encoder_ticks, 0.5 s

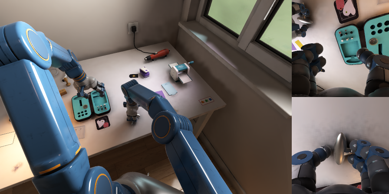R joints -35 101 23 32 -44 66 -137, 462 280 21, 1 1 -100, -96 -27 -1, 32, tips 0 -29 115, 15 26 117, -16 26 117. L joints 32 29 -13 94 7 46 -109, 411 472 169, 13 -20 -97, -47 85 -23, 60, tips 0 42 116, 15 -40 117, -15 -40 117. Torso joints 173. Camera 51 30 753, 59 25 -77, 39 -92 0
1645,3195,2312,2409,1546,2803,486,32,0,-29,115,15,26,117,-16,26,117,2413,2381,1904,3116,2124,2574,808,60,0,42,116,15,-40,117,-15,-40,117,173

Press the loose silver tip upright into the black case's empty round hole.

1647,3181,2312,2425,1547,2805,491,27,0,-23,112,15,23,115,-15,23,115,2413,2380,1904,3117,2124,2574,808,60,0,43,116,15,-40,117,-15,-40,117,173
